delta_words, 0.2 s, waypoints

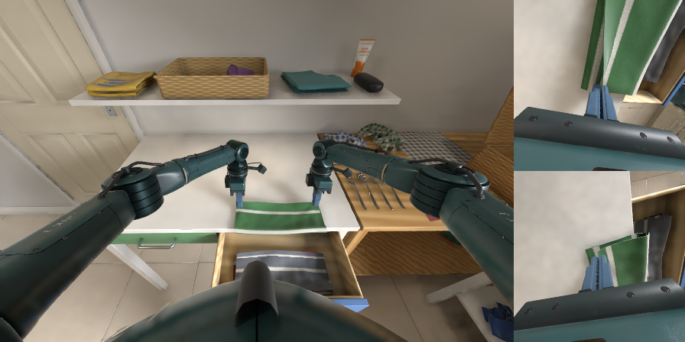R 219 548 419, 1 97 -26, 0 -26 -97, 2. L -63 546 411, 0 97 -26, 2 -26 -97, 2. Base. Head 0 43. Camera 1403, 0 68 73, 100 0 0

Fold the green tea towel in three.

R up 1 away 1 ccw 1 open 15 L up 1 away 2 tipaway 0 open 15 B500500500 E501499
